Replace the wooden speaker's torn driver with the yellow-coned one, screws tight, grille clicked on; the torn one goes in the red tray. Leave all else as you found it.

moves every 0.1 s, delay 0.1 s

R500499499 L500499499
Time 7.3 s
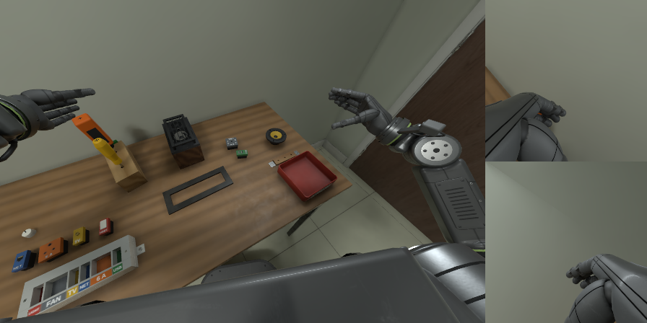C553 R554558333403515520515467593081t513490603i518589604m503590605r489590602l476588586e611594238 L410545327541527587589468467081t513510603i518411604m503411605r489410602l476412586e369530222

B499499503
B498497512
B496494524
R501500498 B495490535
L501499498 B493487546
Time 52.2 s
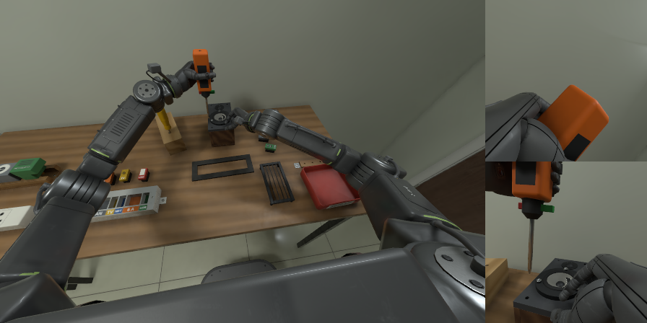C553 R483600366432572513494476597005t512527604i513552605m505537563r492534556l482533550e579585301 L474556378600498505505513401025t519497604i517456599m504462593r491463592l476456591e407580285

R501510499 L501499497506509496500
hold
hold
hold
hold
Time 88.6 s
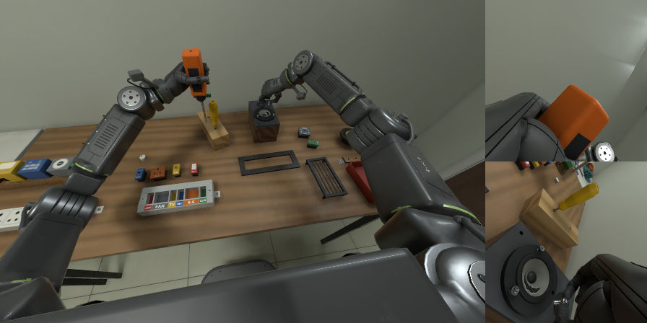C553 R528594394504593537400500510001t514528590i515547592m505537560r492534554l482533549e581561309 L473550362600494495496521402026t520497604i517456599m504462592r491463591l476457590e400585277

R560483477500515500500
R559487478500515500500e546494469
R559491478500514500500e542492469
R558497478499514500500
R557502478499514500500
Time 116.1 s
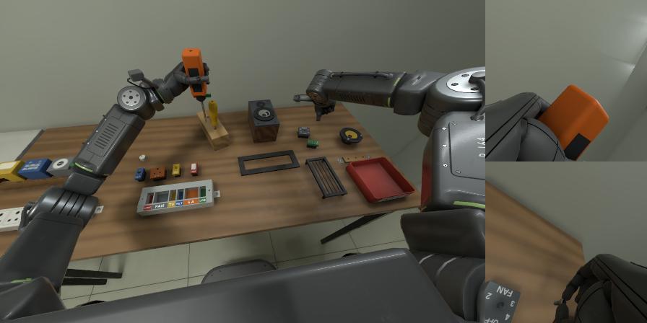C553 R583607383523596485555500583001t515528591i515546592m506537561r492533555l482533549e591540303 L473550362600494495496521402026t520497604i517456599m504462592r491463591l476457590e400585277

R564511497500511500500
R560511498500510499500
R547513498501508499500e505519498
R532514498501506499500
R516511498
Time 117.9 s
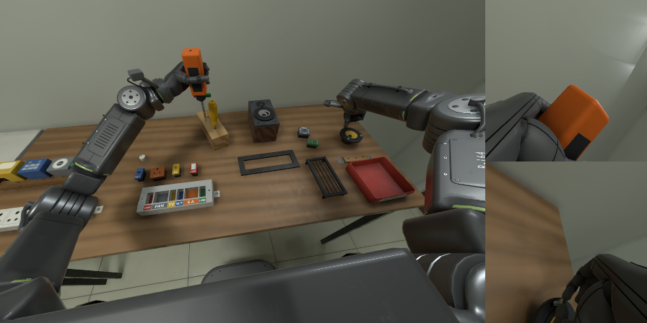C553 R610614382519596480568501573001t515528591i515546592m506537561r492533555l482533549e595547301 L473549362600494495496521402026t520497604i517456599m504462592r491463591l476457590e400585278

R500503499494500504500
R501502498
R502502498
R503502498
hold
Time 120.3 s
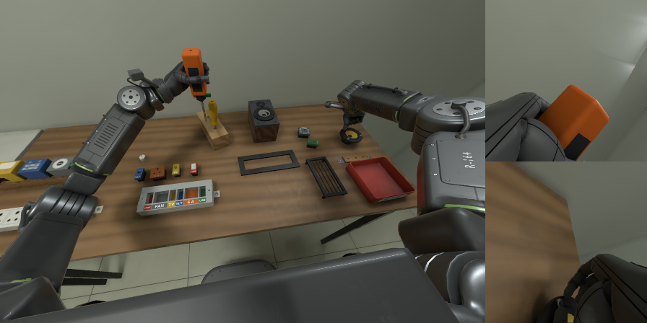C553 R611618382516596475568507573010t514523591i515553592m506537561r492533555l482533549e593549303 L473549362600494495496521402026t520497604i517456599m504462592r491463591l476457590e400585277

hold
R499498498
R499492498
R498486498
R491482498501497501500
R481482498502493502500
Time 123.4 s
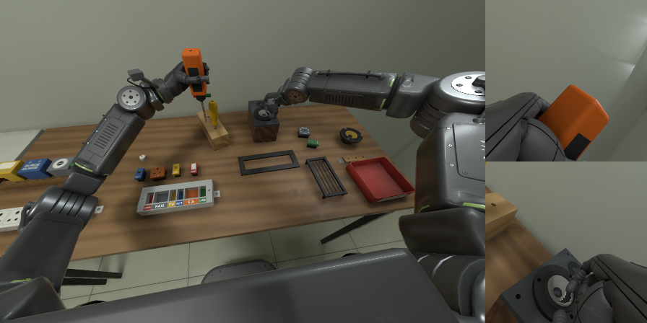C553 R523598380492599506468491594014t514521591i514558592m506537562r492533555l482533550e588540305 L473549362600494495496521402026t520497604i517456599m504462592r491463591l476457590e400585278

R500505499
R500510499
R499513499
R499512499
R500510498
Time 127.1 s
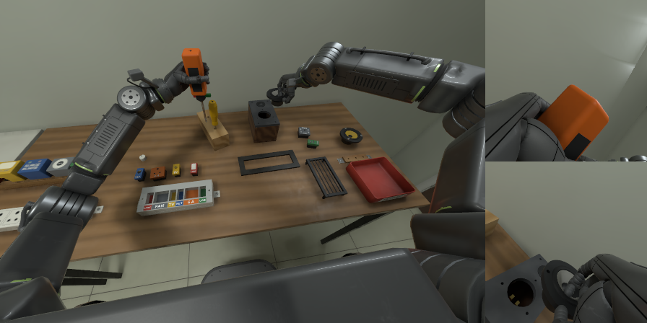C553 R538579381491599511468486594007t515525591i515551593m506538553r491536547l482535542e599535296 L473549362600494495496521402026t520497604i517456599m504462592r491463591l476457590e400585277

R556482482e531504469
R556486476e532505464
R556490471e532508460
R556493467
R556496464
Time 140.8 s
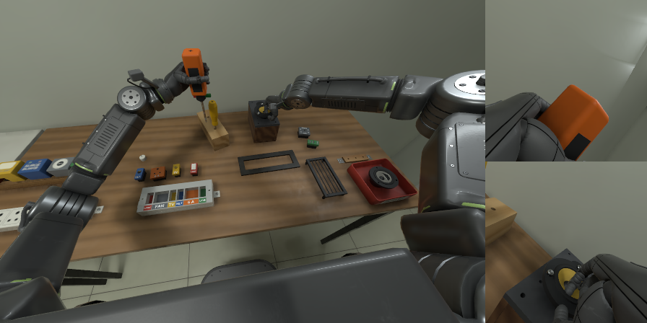C553 R522600380486599509469487594006t515526591i515552593m506537553r491536547l482535543e590539304 L473550362600494495496521402026t520497604i517456599m504462592r491463591l476457590e400585277

R499505499e495499503
R499507499501502499500e496503503
R500507498e497506503
R500507498e497506503
R500507498e497503502
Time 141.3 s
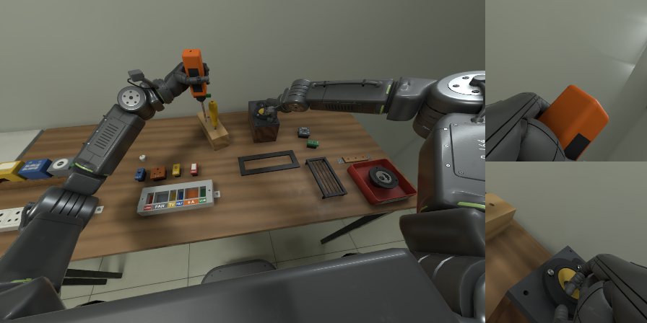C553 R522603380487599510471487595006t515526591i515552593m506537553r491536547l482535543e589540305 L473550362600494495496521402026t520497604i517456599m504462592r491463591l476457590e400585277

Re496503503
hold
Rt500518491
hold
hold
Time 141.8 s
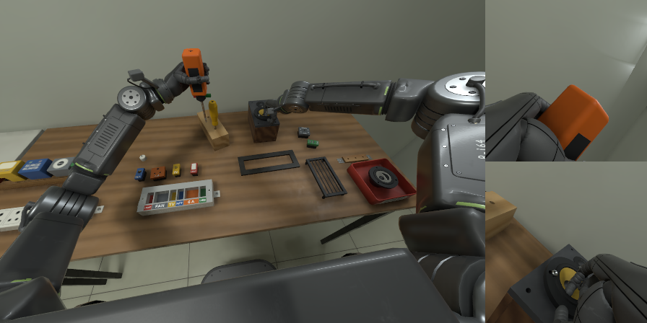C553 R522604380487599510471486595007t515525590i515552592m506537553r491536547l482535543e588540305 L473550362600494495496521402026t520497604i517456599m504462592r491463591l476457590e400585278

R500498499
R500493499
R500489499
R500486498
R500489498
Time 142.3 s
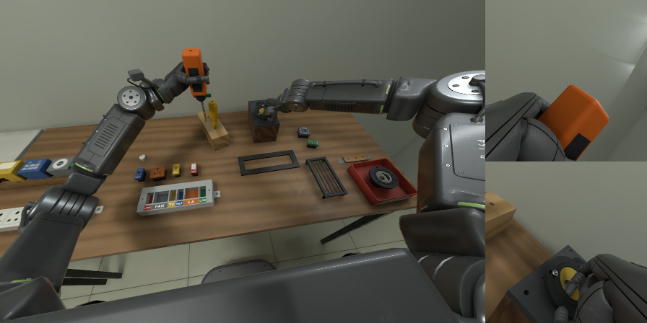C553 R522602380487599510471487595007t514525591i515551592m506537553r491536547l482535543e589540305 L473550362600494495496521402026t520497604i517456599m504462592r491463591l476457590e400585277

hold
Rt501520489
hold
hold
hold
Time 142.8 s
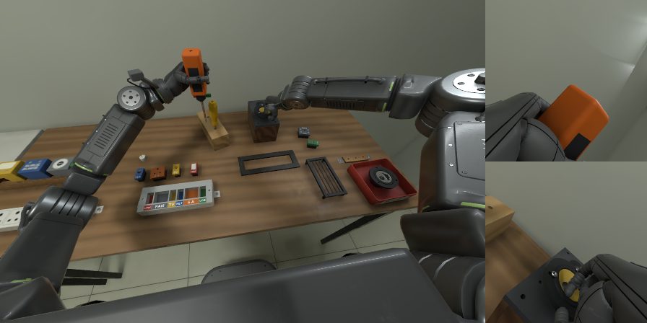C553 R522600380487599510471487595007t513525591i515551592m506537553r491536547l482535543e589539304 L473550362600494495496521402026t520497604i517456599m504462592r491463591l476457590e400585277

hold
hold
R501499498
hold
hold
hold
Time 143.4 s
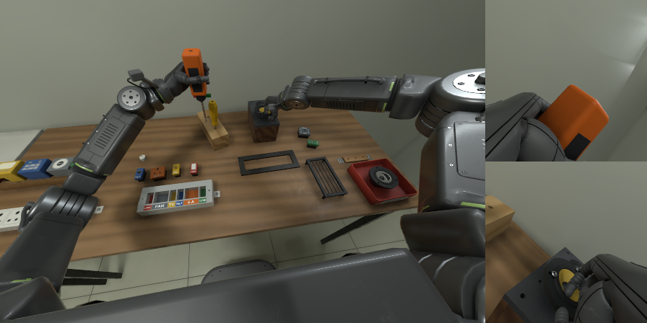C553 R522600380487599510471487595007t513525591i515551592m506537553r491536547l482535543e589539304 L473550362600494495496521402026t520497604i517456599m504462592r491463591l476457590e400585277

R499501498502503497500
R498502499505506494500
R496502499506509491500
R496502499507509491500
R497503499505507493500
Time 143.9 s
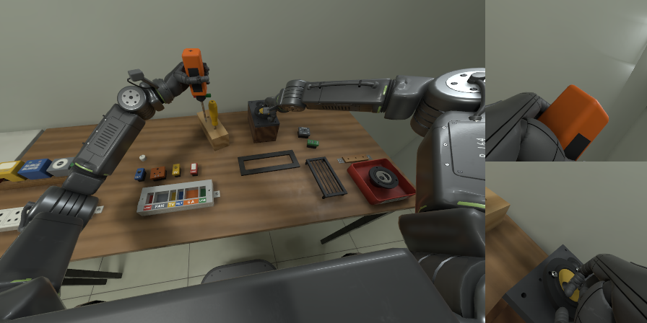C553 R522602380496599516478484596007t513525591i515551592m506537553r491536547l482535543e586539306 L473550362600494495496521402026t520497604i517456599m504462592r491463591l476457590e400585277

R498505499t503520489i504481484
R499507499
R500507499
hold
R500505499t503521488i504482487
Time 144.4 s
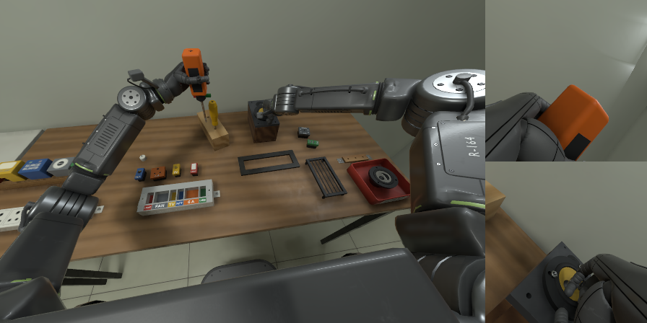C553 R521603381500598519480482596008t513524592i516550590m506537553r491536547l482535543e585540308 L473550362600494495496521402026t520497604i517456599m504462592r491463591l476457590e400585278

hold
hold
hold
R501502499497500500500
R501501499495499500500e495495502
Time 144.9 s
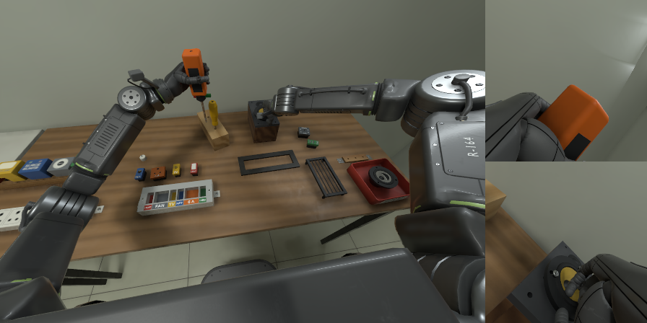C553 R521604381500598518480482596008t513524591i515551590m506537553r491536547l482535543e585540308 L473550362600494495496521402026t520497604i517456599m504462592r491463591l476457590e400585278

R501500499493499500500
R501499499493499500500i504482488
R501499499494500500500
hold
hold
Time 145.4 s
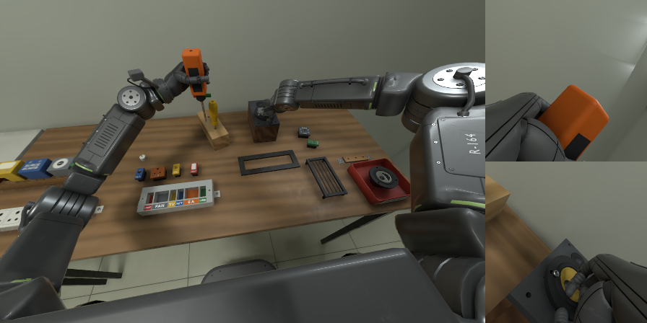C553 R522603380500600509479491597008t513524592i515550590m506537553r491536547l482535543e583538308 L473549362600494495496521402026t520497604i517456599m504462592r491463591l476457590e400585278

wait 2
Rt502512495i502490495
Rt500499500i500499500
Ri500501500
Rt500498500i500502500
Rt500498500i500503500
Rt499497500i499503500
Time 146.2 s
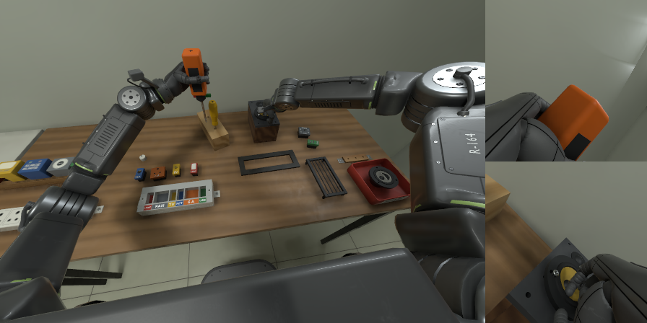C553 R522604380500600509479491597009t513523592i515551590m506537553r491536547l482535543e583538308 L473550362600494495496521402026t520497604i517456599m504462592r491463591l476457590e400585278

Rt499496500i499503500
Rt499498500i499503500
R500499498t501500499m500499504r500498502l500499502
Rt501502499i500502500m500500505r500498503
R500496499i500502501m500500506r500499506l501498505
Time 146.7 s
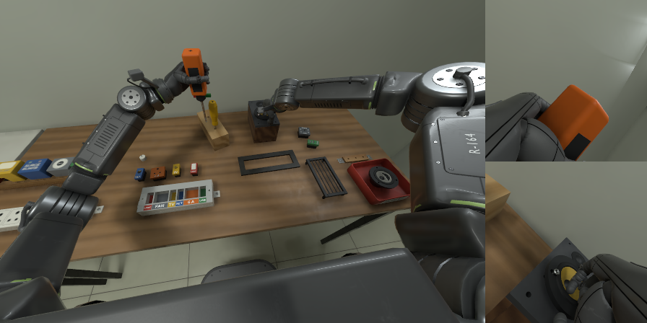C553 R522604380500600509479491597015t513519591i514556591m506537555r491535548l482535544e583538308 L473549362600494495496521402026t520497604i517456599m504462592r491463591l476457590e400585278

R500491499m500500505r500499505l500500503
R500485499m500500505l500500503
R500482498t501500500r500500502
R500484498r500500502
Rl501500501
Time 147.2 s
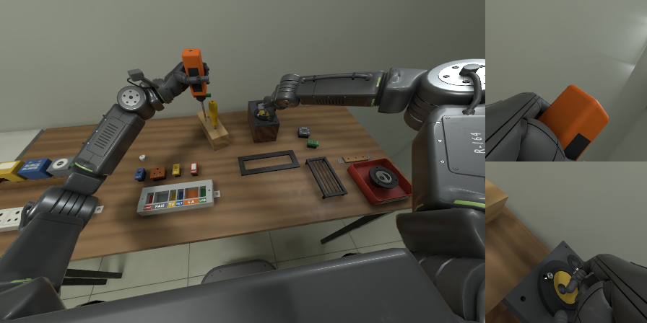C553 R522599380500600509479491597014t514521591i514558592m506537562r491534554l481534548e584536307 L473549362600494495496521402026t520497604i517456599m504462592r491463591l476457590e400585277

hold
hold
Rl500499501
hold
hold
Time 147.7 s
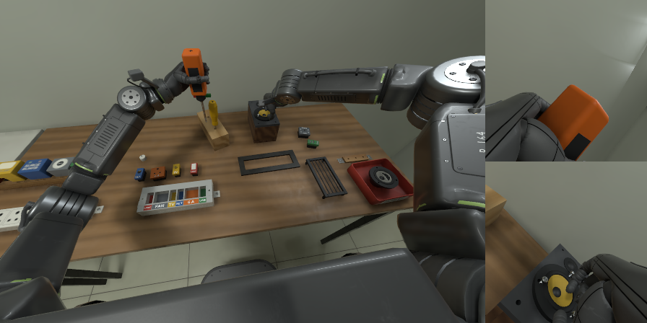C553 R522598380500600509479491597014t514521591i514558592m506537562r491534556l482533550e584536307 L473550362600494495496521402026t520497604i517456599m504462592r491463591l476457590e400585277

hold
hold
hold
hold
hold
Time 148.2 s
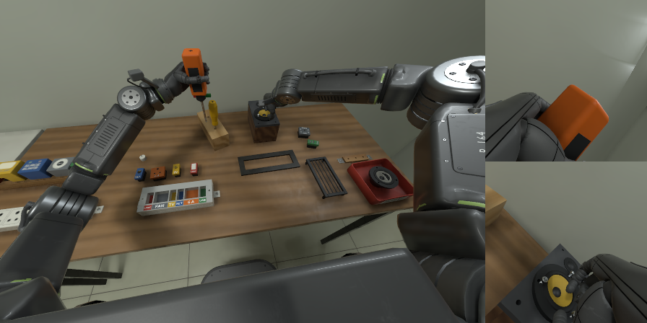C553 R522598380500600509479491597014t514521591i514558592m506537562r491534556l482533550e584536307 L473550362600494495496521402026t520497604i517456599m504462592r491463591l476457590e400585277

hold
hold
hold
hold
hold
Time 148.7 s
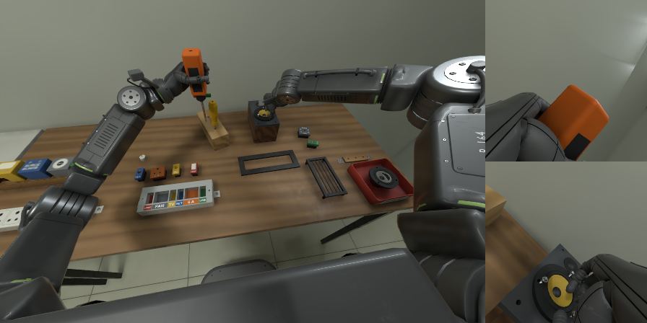C553 R522598380500600509479491597014t514521591i514558592m506537562r491534556l482533550e584536307 L473550362600494495496521402026t520497604i517456599m504462592r491463591l476457590e400585277

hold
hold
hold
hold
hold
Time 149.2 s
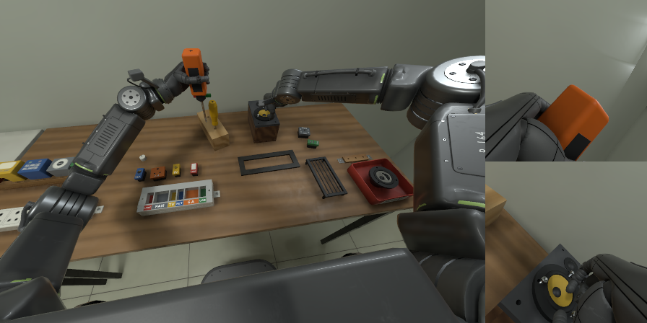C553 R522598380500600509479491597014t514521591i514558592m506537562r491534556l482533550e584536307 L473550362600494495496521402026t520497604i517456599m504462592r491463591l476457590e400585277

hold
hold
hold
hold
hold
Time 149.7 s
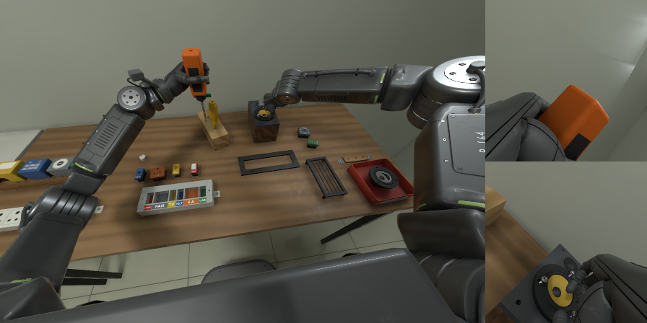C553 R522598380500600509479491597014t514521591i514558592m506537562r491534556l482533550e584536307 L473550362600494495496521402026t520497604i517456599m504462592r491463591l476457590e400585277

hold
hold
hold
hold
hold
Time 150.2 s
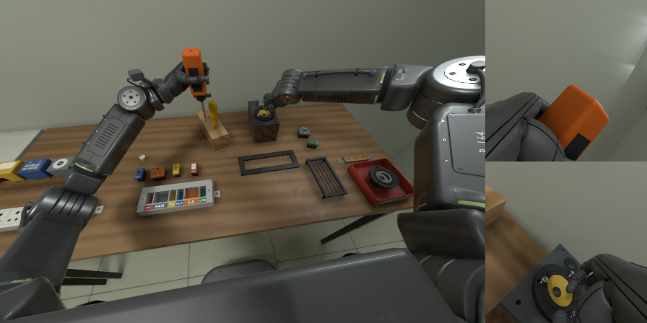C553 R522598380500600509479491597014t514521591i514558592m506537562r491534556l482533550e584536307 L473550362600494495496521402026t520497604i517456599m504462592r491463591l476457590e400585277

R496499501501494496500t500501500i500499500
R491499502501488492500t500503499i500498499
R488499504501483489500t500510496i501490496m500500498r500500498l501500499e483494507
R487499504501482489500t500502500i500498500m499500500r501500500l501500500
R488499504502481489500t501508497i501492497m500500499r500500499l500500499
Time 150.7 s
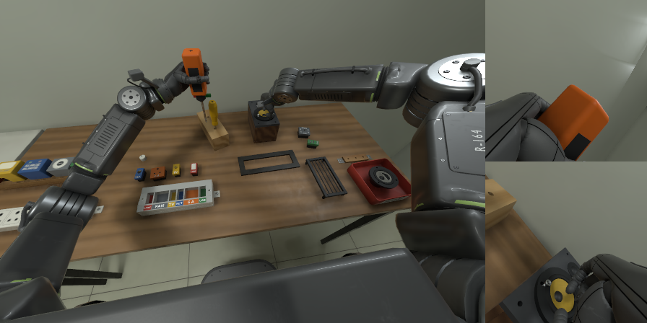C553 R520598381506599510468493595010t514524590i515555590m506537562r491534555l482533550e581535308 L473550362600494495496521402026t520497604i517456599m504462592r491463591l476457590e400585278

R488499503502481489500t500497502i499503502m500500501r500500501l500500501
R488499503502482488500
R488499503501483489500
R491499502501488492500
hold
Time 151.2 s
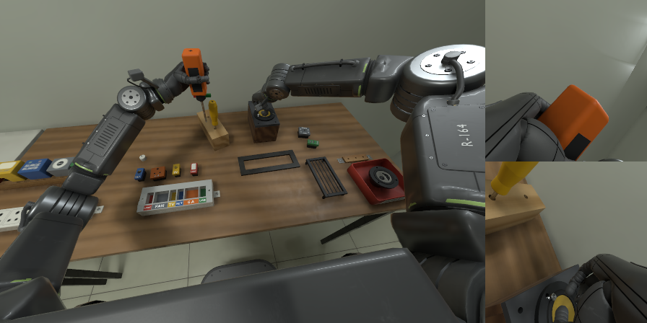C553 R515598383520597516442499581009t514524590i515554591m506537562r492534556l482533550e574533311 L473549362600494495496521402026t520497604i517456599m504462592r491463591l476457590e400585277

hold
hold
hold
hold
hold
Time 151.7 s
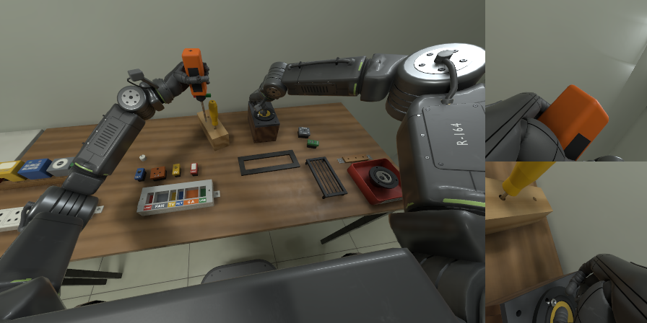C553 R514598384522596517439500579009t514524590i515554591m506537562r492534556l482533550e574533311 L473549362600494495496521402026t520497604i517456599m504462592r491463591l476457590e400585277

hold
hold
hold
hold
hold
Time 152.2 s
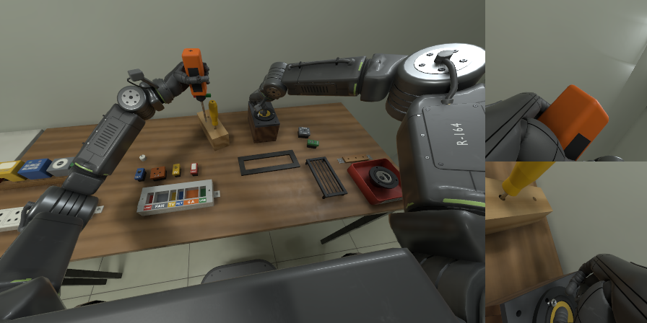C553 R514598384522596517439500579009t514524590i515554591m506537562r492534556l482533550e574533311 L473549362600494495496521402026t520497604i517456599m504462592r491463591l476457590e400585277

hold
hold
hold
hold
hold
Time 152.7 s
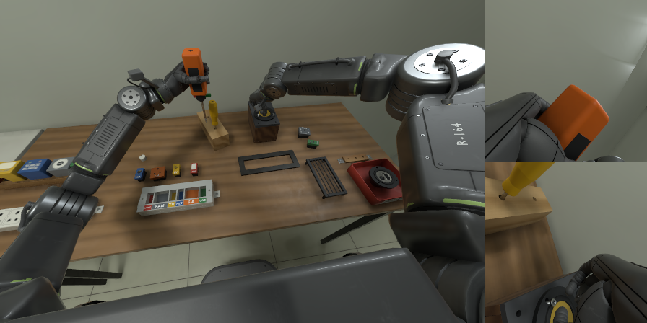C553 R514598384522596517439500579009t514524590i515554591m506537562r492534556l482533550e574533311 L473549362600494495496521402026t520497604i517456599m504462592r491463591l476457590e400585277

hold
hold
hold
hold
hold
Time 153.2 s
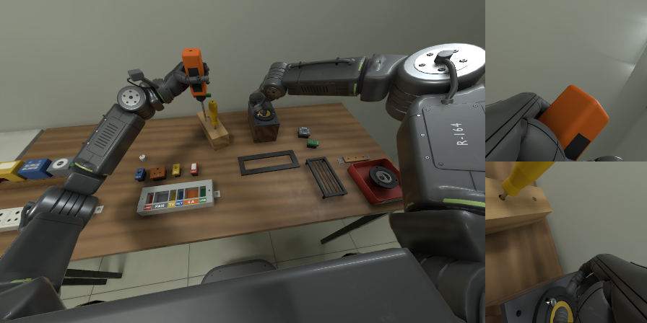C553 R514598384522596517439500579009t514524590i515554591m506537562r492534556l482533550e574533311 L473549362600494495496521402026t520497604i517456599m504462592r491463591l476457590e400585277

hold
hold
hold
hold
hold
